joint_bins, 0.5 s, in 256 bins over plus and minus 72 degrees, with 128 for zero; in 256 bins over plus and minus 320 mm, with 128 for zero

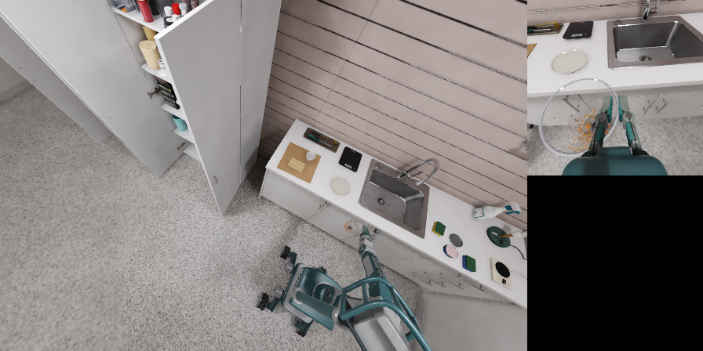R joints 2 -5 138 2 -17 -2, 491 -16 584, 90 -4 -44, -4 -100 0, 7. Base. Camera -92 582 1721, 44 12 -89, 48 -87 12

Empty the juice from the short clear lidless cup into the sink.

128 128 128 128 128 128 0 147 84 128
